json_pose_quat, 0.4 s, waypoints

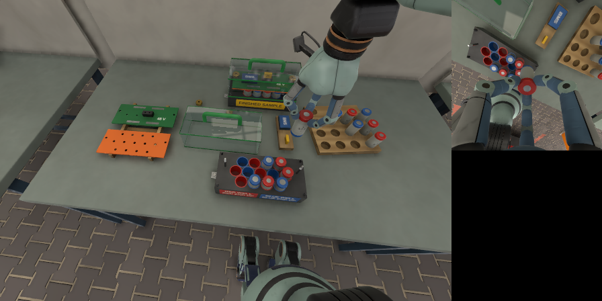R 341 71 1107, 0 -1 -100, 5 -100 1, 26, tips 0 -20 146, 18 11 146, -18 11 146. Base. Camera 45 218 1417, 50 6 -86, 12 -99 0
{"arm": {"position": [0.341, 0.071, 1.107], "rotation": [0.006, 1.000, 0.023, 0.002], "gripper": 0.026, "thumb": [0.000, -0.020, 0.146], "index": [0.018, 0.011, 0.146], "middle": [-0.018, 0.011, 0.146]}, "base": [0.000, 0.000, 0.000]}

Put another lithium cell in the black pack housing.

{"arm": {"position": [0.309, 0.157, 1.073], "rotation": [0.003, 1.000, 0.006, 0.002], "gripper": 0.012, "thumb": [0.000, -0.005, 0.139], "index": [0.001, 0.000, 0.136], "middle": [-0.001, -0.001, 0.136]}}
